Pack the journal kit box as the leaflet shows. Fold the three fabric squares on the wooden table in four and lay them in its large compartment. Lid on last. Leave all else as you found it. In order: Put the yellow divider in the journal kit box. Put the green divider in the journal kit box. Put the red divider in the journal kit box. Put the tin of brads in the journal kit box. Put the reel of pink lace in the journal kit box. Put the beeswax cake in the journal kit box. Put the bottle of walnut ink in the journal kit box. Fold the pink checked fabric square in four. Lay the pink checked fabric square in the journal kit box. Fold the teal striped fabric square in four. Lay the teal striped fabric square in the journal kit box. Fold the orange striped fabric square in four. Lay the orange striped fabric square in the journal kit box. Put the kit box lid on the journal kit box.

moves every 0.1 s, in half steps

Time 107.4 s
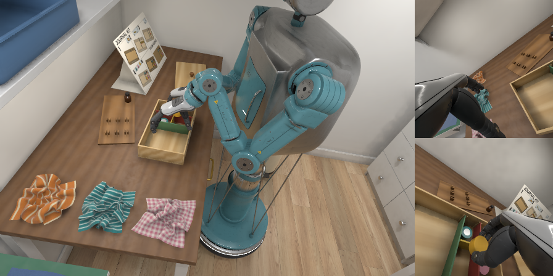C544 R490686479497600501414497551035t515521624i521571625m504572625e557663520 L488652415501600500599499516096t515512623i521394624m504394625e553658396

R536536487
R515544495
R503538500
R500524500
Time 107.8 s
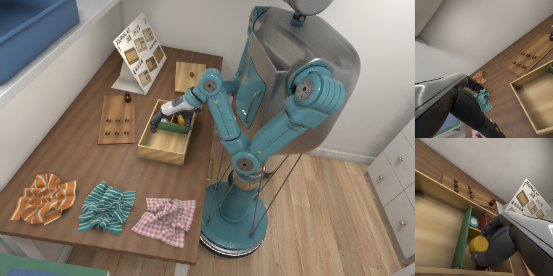C544 R495694477498600501415497553035t515521624i521571625m504572625e562663519 L488652415502600500599499516096t515512623i521394624m504394625e553658396

R500510500
hold
hold
R499500501t502509499
R499502501
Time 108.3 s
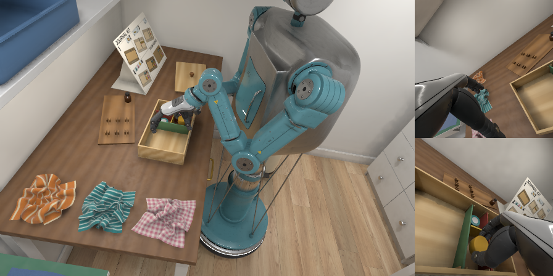C544 R495695478498600501415497553035t515521624i521571625m504572625e563663520 L488652415501600500599499516096t515512623i521394624m504394625e553658396

R500504500
R500506500
R500506500t500506499i499496500m500498500
R500508500
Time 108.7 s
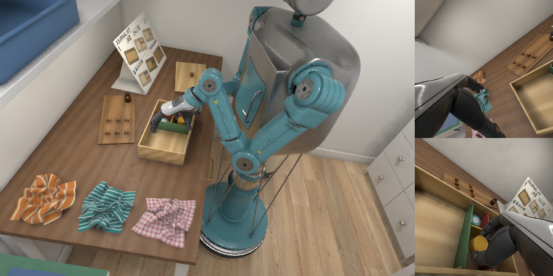C544 R495696478498600501415497553035t516521624i521571626m504572625e563663520 L488652415501600500599499516096t515512623i521394624m504394625e553658396

R500508500i500496499
R500508500
R501508499
R501508499
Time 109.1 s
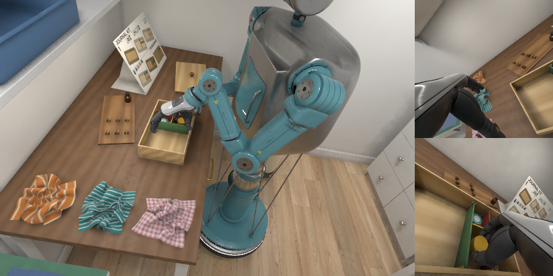C544 R495698478498600501415497553035t516521624i522571626m504572626e563663520 L488652415501600500599499516096t515512623i521394624m504394625e553658396

R500508500
R500508500
R500510500e495500506
R500508500
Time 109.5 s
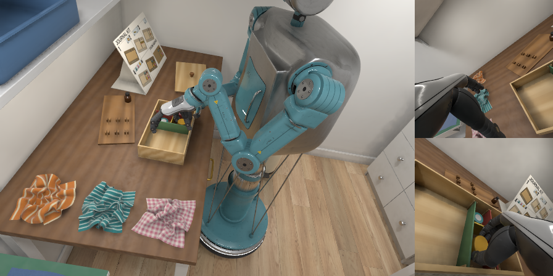C544 R495700477498600501415497553035t516521624i522571625m504572626e563663520 L488652415501600500599499516096t515512623i521394624m504394625e553658396

R499508501
R500506500
R500504500
hold
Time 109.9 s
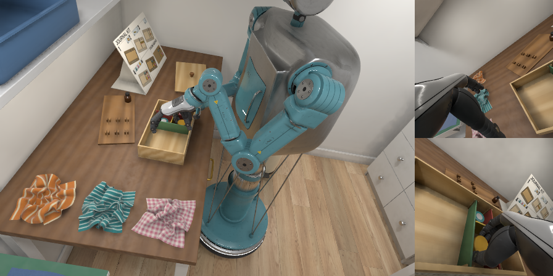C544 R495701478498600501415497553035t516521624i522571625m504572626e563663521 L488652415501600500599499516096t515512623i521394624m504394625e553658396

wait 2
Rt500503500i500498500m500499500
Rt500501500i500499500m500499500
Rt500499500i500501500m500501500
Rt500499500i500502500m500502500
Rt500498500i500503500m500503500
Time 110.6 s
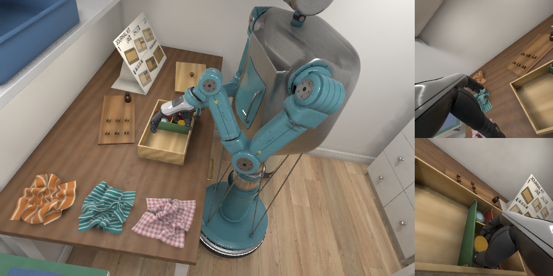C544 R495701478498600501415497553039t516520625i522573626m504574626e563663521 L488652415501600500599499516096t515512623i521394624m504394625e553658396

Rt500497500i500503500m500503500
Rt500498500
hold
hold
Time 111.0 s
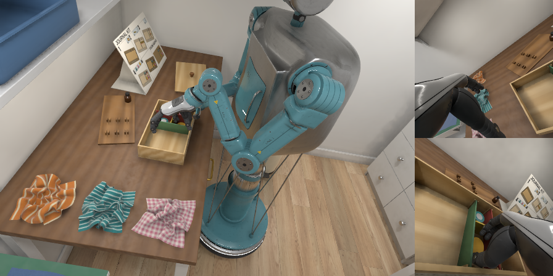C544 R495701478498600501415497553043t516518625i522576626m504576626e563663521 L488652415501600500599499516096t515512623i521394624m504394625e553658396

hold
R501496499
R500488500
R500478500
R500468500i499500500
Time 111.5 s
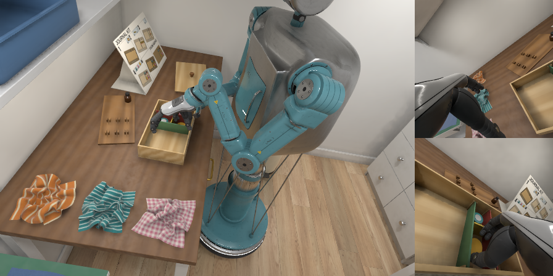C544 R495699477498600501415497553043t516518625i522576626m504576626e563663521 L488652415501600500599499516096t515512623i521394624m504394625e553658396

R499456501
R494448503t499504500i500497500m500496500
R478454512t500505499i500497499m500498499
R460468523499498499500t500502500i500497500m500497500
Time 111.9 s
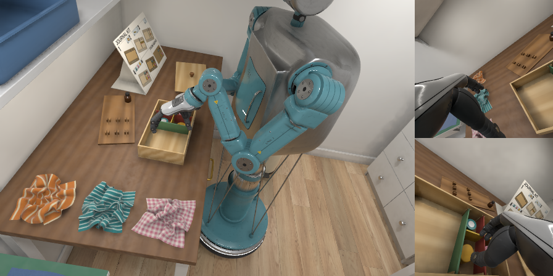C544 R493689479498600501415497553038t515520624i521573625m504574626e560663519 L488652415501600500599499516096t515512623i521394624m504394625e553658396

R439482534499496499500t500501500i500499500m500499500
R428494540501496499500m500499500e452492524
R423500543501496499500
R422500545500496500500
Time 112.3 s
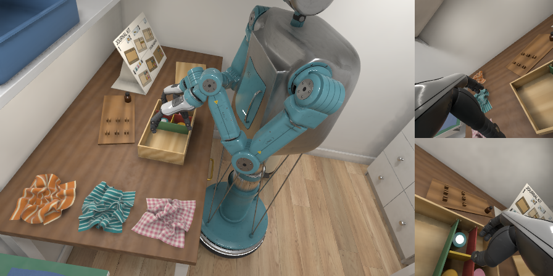C544 R479687487499600501413499550036t515521625i521572625m504573625e550662523 L488652415501600500599499516096t515512623i521394624m504394625e553658396

R423500546499496501500
R423498546499496501500
R424500545500496500500
R423500543500496500500
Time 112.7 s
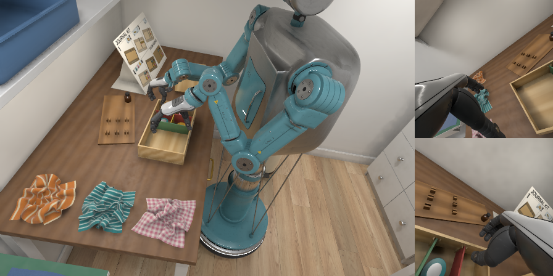C544 R462687496499600501412499547036t515521625i521572625m504573625e541659527 L488652415501600500599499516096t515512623i521394624m504394625e553658396

R423500543500496500500
R424498545500496500500
R424498545500496500500e451474518
R422500545499496501500
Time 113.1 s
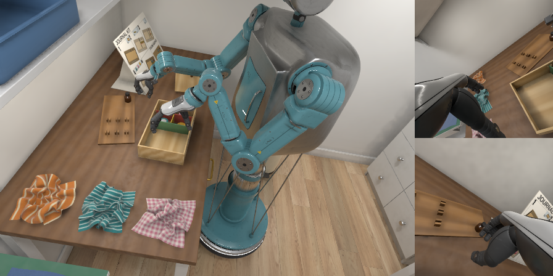C544 R446687506500600501411500545036t515521625i521572625m504573625e531654530 L488652415501600500599499516096t515512623i521394624m504394625e553658396

R424502542499496501500
R431506540500496500500
R441514533500496500500
R452522524
